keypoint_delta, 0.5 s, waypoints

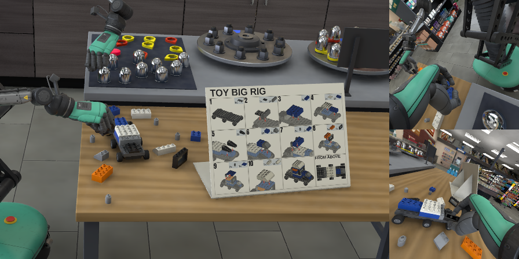R -179 877 1656, 40 88 28, 91 -41 0, 3, tips 15 34 124, 16 61 125, 7 44 67, -10 41 60, -21 40 54. L -255 848 2020, -1 100 1, 52 -1 85, 5, tips 18 -32 106, 18 -61 108, 7 -43 74, -10 -41 66, -22 -39 60. Base. Camera 969, 4 46 89, 100 -8 0

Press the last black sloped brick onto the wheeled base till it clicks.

R531502486529495397517498412t501505499i501495499m500500499r500500500l500500500 L500500500498500496502500504t500500500i500501500m500500500r500500499l500500500 B500500500
